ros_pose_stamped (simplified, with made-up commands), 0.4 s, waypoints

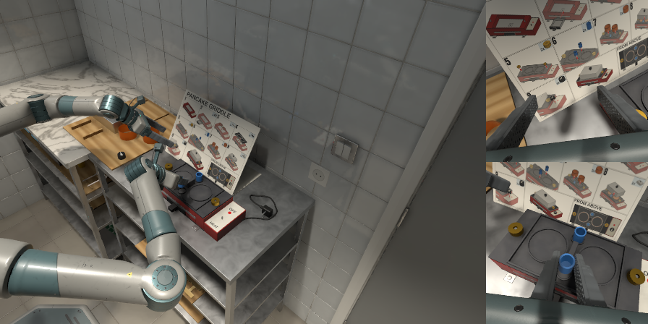R 687 -195 131, 68 20 -71, 28 -96 0, 25. L 799 41 145, 66 -24 -71, -35 -94 0, 102. Base. Camera 170 -940 981, 58 50 -65, 69 -72 5
right_pose: {position: {x: 0.6870, y: -0.1951, z: 0.1306}, orientation: {x: -0.915, y: -0.133, z: -0.377, w: 0.054}}
right_gripper: {position: 0.0245}
left_pose: {position: {x: 0.7987, y: 0.0407, z: 0.1451}, orientation: {x: 0.910, y: -0.162, z: 0.376, w: 0.067}}
left_gripper: {position: 0.1019}
base: {forward: 0.0000, left: 0.0000, turn_left: 0.000}

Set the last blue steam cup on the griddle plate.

right_pose: {position: {x: 0.6860, y: -0.1948, z: 0.1185}, orientation: {x: -0.916, y: -0.127, z: -0.377, w: 0.052}}
right_gripper: {position: 0.0210}
left_pose: {position: {x: 0.8133, y: 0.1557, z: 0.1269}, orientation: {x: 0.916, y: -0.126, z: 0.378, w: 0.053}}
